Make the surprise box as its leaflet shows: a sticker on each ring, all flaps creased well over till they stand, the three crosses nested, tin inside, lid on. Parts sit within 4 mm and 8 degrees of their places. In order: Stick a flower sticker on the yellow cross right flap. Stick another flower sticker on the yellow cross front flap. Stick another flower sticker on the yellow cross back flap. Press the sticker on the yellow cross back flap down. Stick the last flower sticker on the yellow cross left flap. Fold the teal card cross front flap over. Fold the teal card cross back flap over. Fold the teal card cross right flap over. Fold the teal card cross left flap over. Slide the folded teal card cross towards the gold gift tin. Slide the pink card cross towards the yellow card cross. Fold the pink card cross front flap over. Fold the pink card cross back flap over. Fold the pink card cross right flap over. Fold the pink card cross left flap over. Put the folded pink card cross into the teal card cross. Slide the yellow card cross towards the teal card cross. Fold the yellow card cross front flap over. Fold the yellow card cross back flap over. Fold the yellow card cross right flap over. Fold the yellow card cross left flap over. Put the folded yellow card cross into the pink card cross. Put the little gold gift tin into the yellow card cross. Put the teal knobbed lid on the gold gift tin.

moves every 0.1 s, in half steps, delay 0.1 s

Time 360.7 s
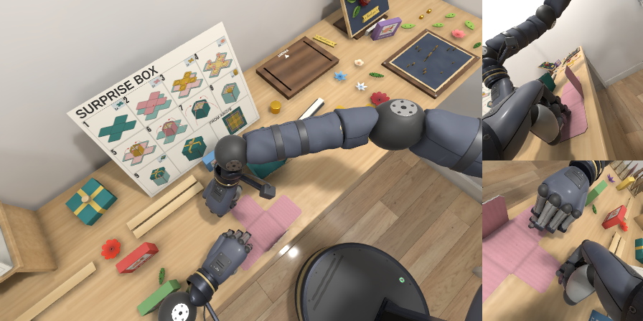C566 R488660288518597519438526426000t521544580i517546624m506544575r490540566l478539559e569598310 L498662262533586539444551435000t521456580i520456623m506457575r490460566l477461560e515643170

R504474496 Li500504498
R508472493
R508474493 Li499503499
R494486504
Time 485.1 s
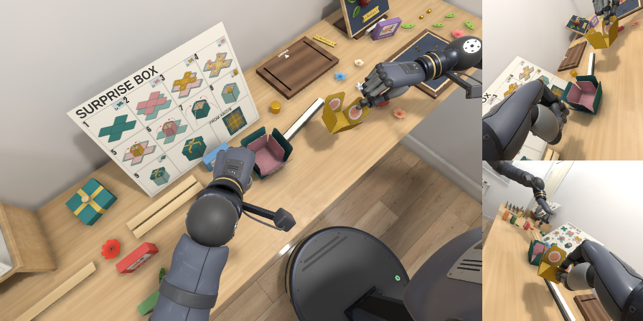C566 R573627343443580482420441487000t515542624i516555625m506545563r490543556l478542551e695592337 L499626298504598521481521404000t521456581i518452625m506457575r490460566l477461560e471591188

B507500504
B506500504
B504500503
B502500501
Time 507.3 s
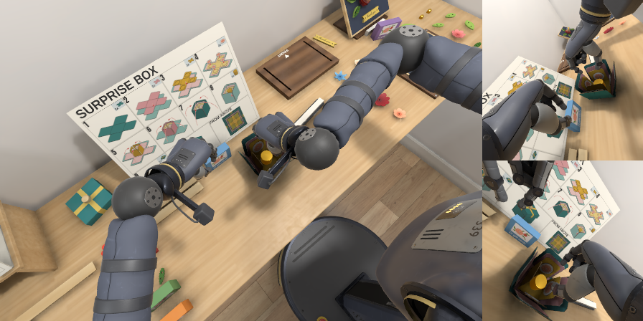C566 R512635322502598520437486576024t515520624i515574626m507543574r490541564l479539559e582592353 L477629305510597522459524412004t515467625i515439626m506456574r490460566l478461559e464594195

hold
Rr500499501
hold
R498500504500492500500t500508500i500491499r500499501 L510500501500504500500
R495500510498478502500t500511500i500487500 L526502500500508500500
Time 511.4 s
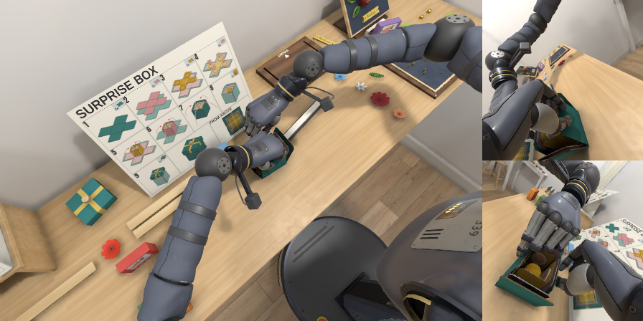C566 R505646334476596484421471445004t515533624i515560625m506544574r490540566l479539560e613601366 L518646312524596517421530446004t516467625i515439626m506456574r490460566l478461559e465610218

R559500562 L443500438e499468428
R568500549 L438500452
R558498530 L446500470
R550500520 L448500478
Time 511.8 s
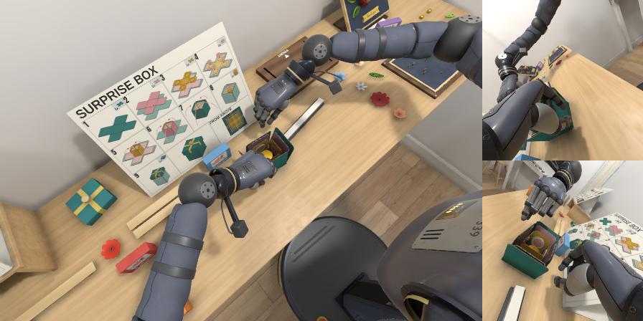C566 R516646346476596484422471445004t515533624i515561625m506544574r490540566l479539560e625602368 L508646299524595517422530446004t516467625i515439626m506456574r490460566l478461559e465604202

R547502517 L449502486
R545502489e544492503 L455502513
R543502459e542492501 L459502541
R540504447e538494499 L462504553
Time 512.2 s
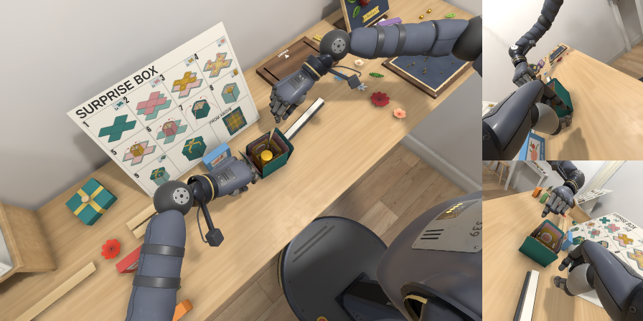C566 R525646347476596484422471445004t515533624i515561625m506544574r490540566l479539560e633601368 L498646298524595517422530446004t516467625i515439626m506456574r490460566l478461559e465604201

R534506447e532492500 L466504553
R507502457 L491502541
R478500472 L520500529
R466500476 L532500522
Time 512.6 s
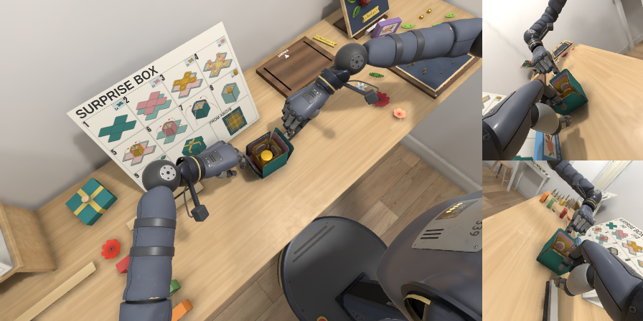C566 R531647336476596484421471445004t515533624i515561625m506544574r490540566l479539560e639600368 L492647309525595517422530446004t516467625i515439626m506456574r490460566l478461559e464607212

R470500480 L532500520
R483500489 L519500513
R498500498 L506500504
R513500507 L491500493
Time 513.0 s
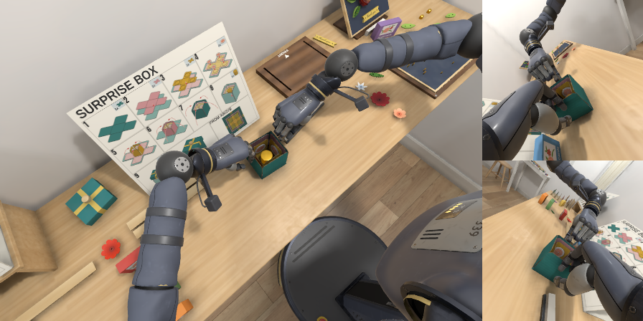C566 R525647332476596484422471445003t515533624i516559625m506544574r490540566l479539560e632600368 L498647313524596517422530446003t516467625i516441625m506456574r490460566l478461559e464609216

R523494514 L479494484
R523462516i500501500 L477462484e493476484
R517432511 L483434487e489464491
R510448505 L491448493e494478494
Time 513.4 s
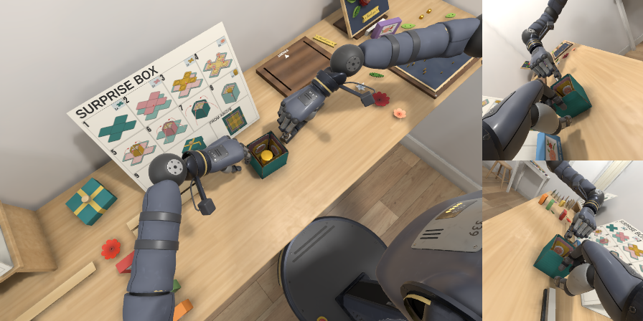C566 R529643335476596484422471445004t515533624i515560625m506544574r490540566l479539560e636599368 L494643311524595517422530446004t516467625i515439626m506456574r490460566l478461559e463607214

hold
hold
hold
hold
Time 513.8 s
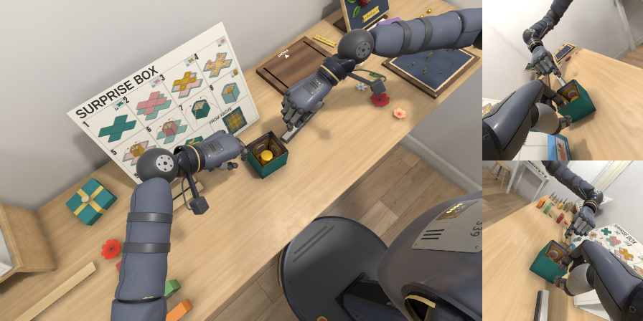C566 R530637336476596484422471445004t515533624i516561625m506544574r490540566l479539560e638596369 L493637310524595517422530446004t516467625i515439626m506456574r490460566l478461559e463604213

hold
R506496506500506498500 L498496504496486502500
R513494511500514498500 L495494508494470502500
R517492513500516498500 L495494508494466502500
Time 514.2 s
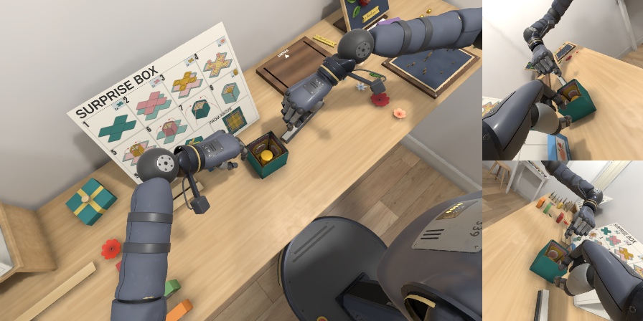C566 R531636336476596484420471447004t515533624i516561625m506544574r490540566l479539560e639595369 L493637310523596517424529442004t516467625i515439626m506456574r490460566l478461559e463603213

R517494511500516498500 L495494508492466501500
R515494511502516498500e524478500 L493496509492466501500
R515494513502516498500e526476500 L493498509492466503500
R517492513500514498500 L495494510492466503500
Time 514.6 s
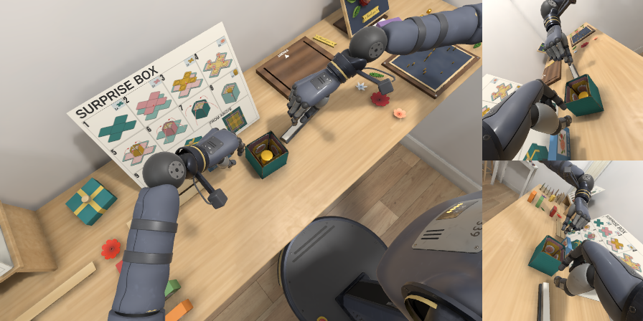C566 R535635339476596488413473458004t515533624i516561625m506544574r490540566l479539560e645590369 L491636313517597516444523420004t516467625i515439626m506456574r490460566l478461559e462600208

R517492511500514498500 L495494510492466503500
R515494511500516498500 L495494508494466502500
R515494511500516498500 L493494509494464502500e498484500
R515492513502514498500 L493496509492464501500e496484506
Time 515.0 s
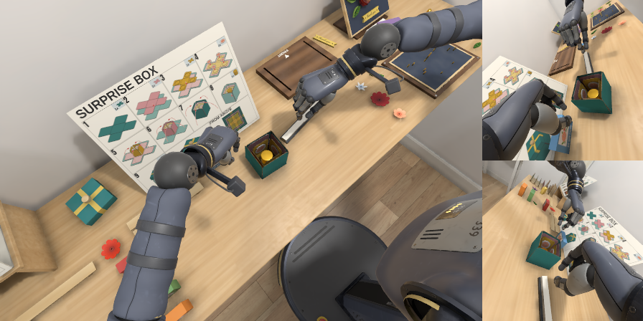C566 R538634342476597491408474469004t515533624i516561625m506544574r490540566l479539560e650588368 L490635315511598515467517407004t516467625i515439626m506456574r490460566l478461559e462597208

R517492513502514498500 L495496510492466501500
R517494513500516498500 L495496510492466503500
R515494513500516498500 L495494510492466503500
R515494511502516498500 L495494510494466500500
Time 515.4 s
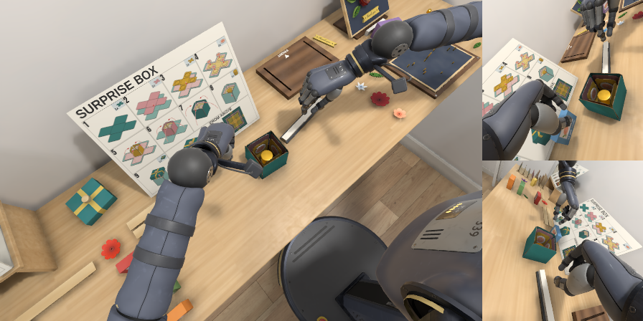C566 R541632345476597494405475478004t515533624i516561625m506544574r490540566l479539560e654586367 L488634316507599511489512401004t516467625i515439626m506456574r490460566l478461559e461596210

R515494511502516498500 L493496511494466500500
R515494513500514498500 L493496511492464503500
R517492513500514498500 L495494510492464503500
R517492513502516498500 L495494510492466503500
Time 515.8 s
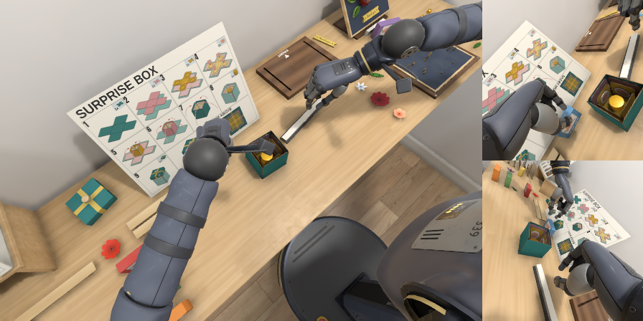C566 R545631347477597497403477490004t515533624i516561625m506544574r490540566l479539560e658585366 L486633319503600507515507401004t516467625i515439626m506456574r490460566l478461559e461596216

R515494511502516498500 L493494511492466503500
R515494511500516498500 L493496511492466503500
R513494511500514498500 L493496511494468500500
R509496507 L496496506496480500500
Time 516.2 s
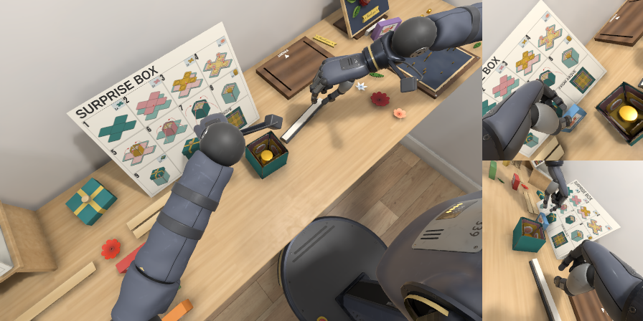C566 R548629350478598500402478502004t515533624i516561625m506544574r490540566l479539560e661585365 L485632321500600502541502409004t516467625i515439626m506456574r490460566l478461559e461596224

R504498502500502500500
hold
hold
hold
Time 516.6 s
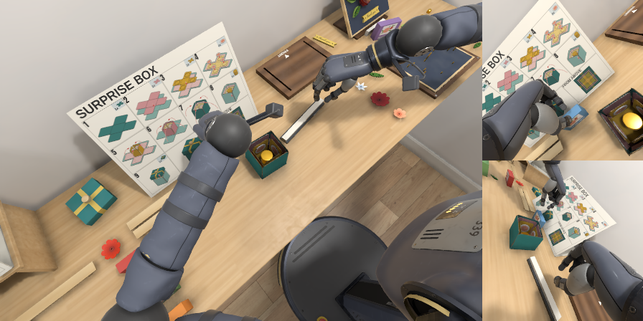C566 R550629351479598501402479505004t515533624i516561625m506544574r490540566l479539560e662585364 L484631322500600500549500413004t516467625i515439626m506456574r490460566l478461559e461596228

hold
Lt499501500i500497500m500500501
Lt499511502i500486502m499499509
Lt499526502i503471502m498486534
Lt500537499i506466499m497457547
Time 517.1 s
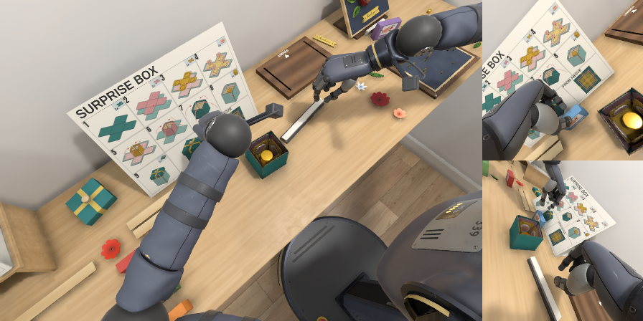C566 R550629351479598501402479505004t515533624i516561625m506544574r490540566l479539560e662585364 L484631322500600500549500413010t515470625i515434627m506456577r490460566l478461559e461596228

Lt501533497i506474497m499443537
Lt501521496i505483496m502459514
Lt500509498i503492498m503477501
Li502497499m502490499
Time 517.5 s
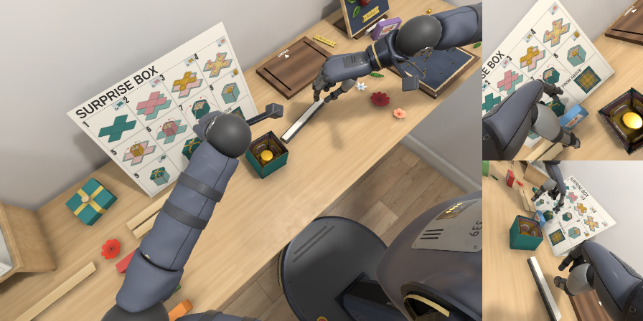C566 R550629351479598501402479505004t515533624i516561625m506544574r490540566l479539560e662585364 L484631322500600500549500413094t515509624i522397625m505403626r490460566l478461559e461596228

hold
hold
L464502471500496500500t500492501i500511501m500510500e495488456
L430504443500492500500t500489501i500516501m500513500
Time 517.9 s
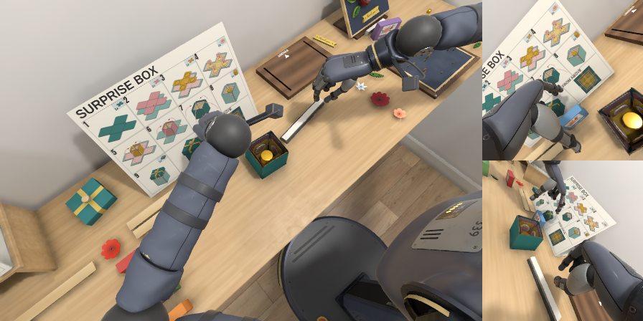C566 R550629351479598501402479505004t515533624i516561625m506544574r490540566l479539560e662585364 L484631322500600500549500413096t515512623i524394624m507394625r490460566l478461559e461596228

R498500498 L417504430500492500500t500487500i500514500m500513500
L417504430500492500500t500487500i500512500m500512500
L419502434500492500500t500487500i500513500m500512500
R502500502 L419502436500492500500t500486500i500512500m500512500
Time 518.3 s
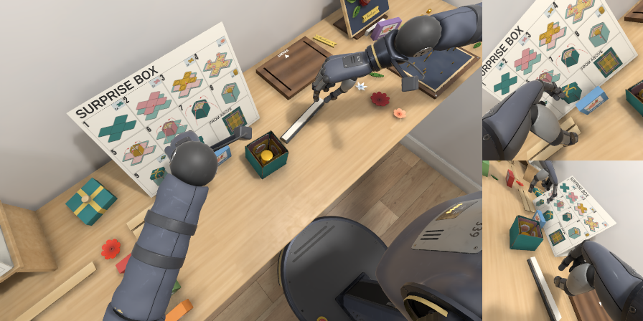C566 R549629351479598501402479505004t515533624i516561625m506544574r490540566l479539560e662585365 L467632307500600500554500416071t515497624i524413625m506410625r490460566l478461559e461593208

L419502434500490500500t500489500i500505500m500510500
L419504432500490500500t500497500i500503500m500505500
L417504432500492500500t500498500m500503500
L417504436500492500500t500495500i500504500m500503500
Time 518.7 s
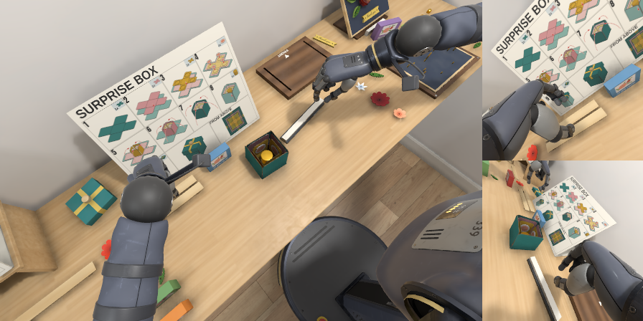C566 R550629351479598501402479505004t515533624i516561625m506544574r490540566l479539560e662585364 L449633293500600500560500420045t515484624i524423625m506423625r490460566l478461559e464589192

L415504440500490500500t500498500i500501500m500501500
L412508450500490500500t500494500i500503500m500503500
L404514475500490502500t500501500i500498500m500499500
L400518501500490502500t500502500i500498500e485510535
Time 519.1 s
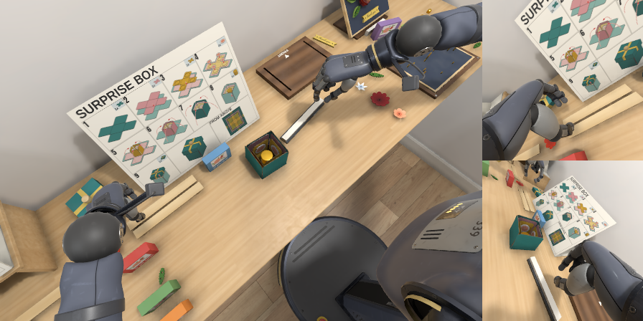C566 R550629351479598501402479505004t515533624i516561625m506544574r490540566l479539560e662585364 L430634280501600500565500424039t515480624i524426625m506425625r490460566l478461559e468586183

L401522523498490500500e476514560
L404522535500490500500e475526574
L407524539500492502500e478528582
L407526539500492502500e480520590
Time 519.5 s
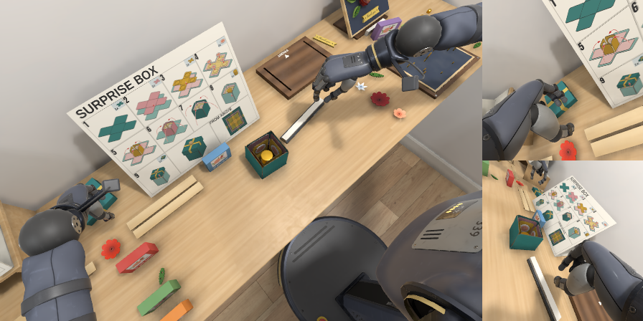C566 R550629351479598501402479505004t515533624i516561625m506544574r490540566l479539560e662585364 L408639283501600500571500429043t515482624i524424625m506424625r490460566l478461559e464590195

L407522541500490502500e485520601
L413520538500492502500e490518609
L446514526498494502500
hold
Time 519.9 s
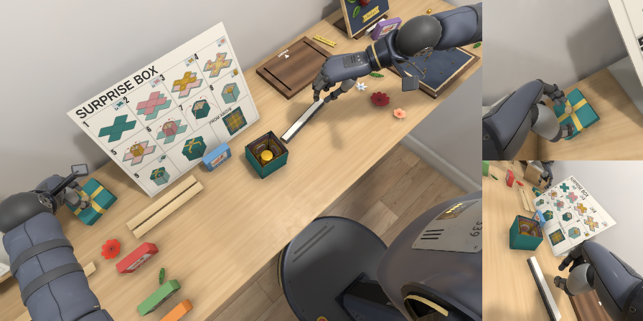C566 R549629351479598501402479505004t515533624i516561625m506544574r490540566l479539560e662585364 L387644290501600500575500434043t515482624i524424625m506424625r490460566l478461559e460594216

L500498502500500502500
hold
hold
hold
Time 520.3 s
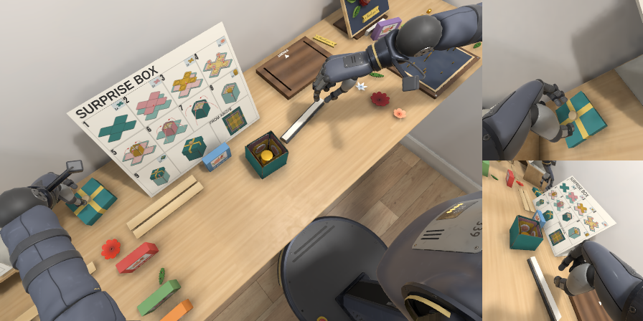C566 R550629351479598501402479505004t515533624i516561625m506544574r490540566l479539560e662585364 L385644291500600500575500434043t515482624i524424625m506424625r490460566l478461559e460594220

hold
L500518500
L498538500
L498546502
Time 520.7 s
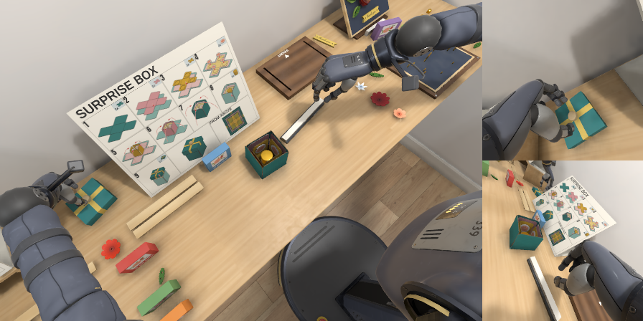C566 R550629351479598501402479505004t515533624i516561625m506544574r490540566l479539560e662585365 L385646292500600500575500434043t515482624i524424625m506424625r490460566l478461559e460595220

L498542500
L500526500
hold
L500500500
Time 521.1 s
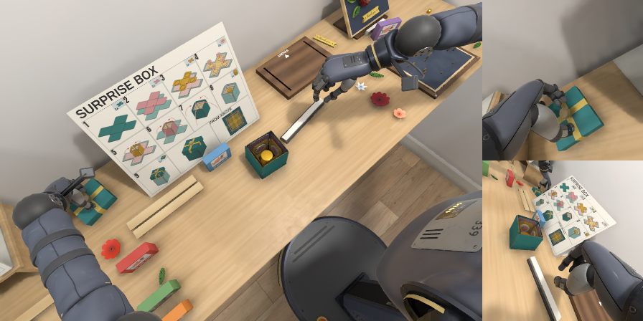C566 R549629351479598501402479505004t515533624i516561625m506544574r490540566l479539560e662585364 L384654292500600500575500434043t515482624i524424625m506424625r490460566l478461559e461598222

hold
Lt500496500i500504500m500504500
Lt500495500i500505500m500505500
Lt500495500i500505500
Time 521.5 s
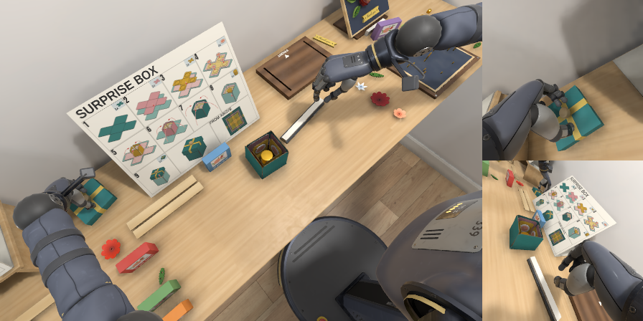C566 R550629351479598501402479505004t515533624i516561625m506544574r490540566l479539560e662585364 L384654292500600500575500434039t515481624i524426625m506426625r490460566l478461559e461598222

Lt500496500i500505500m500505500
Lt500496500i500505500m500505500
Lt500496500i500505500m500505500
Lt500496500i500505500m500505500
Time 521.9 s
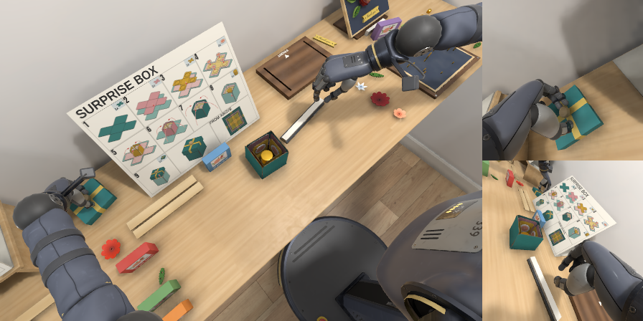C566 R550629351479598501402479505004t515533624i516561625m506544574r490540566l479539560e662585364 L384654292500600500575500434028t515476624i524433625m506433625r490460566l478461559e461598222

Lt500496500i500505500m500505500
Lt500495500i500505500m500505500
Lt500495500i500505500m500505500
Lt500495500i500501500m500501500
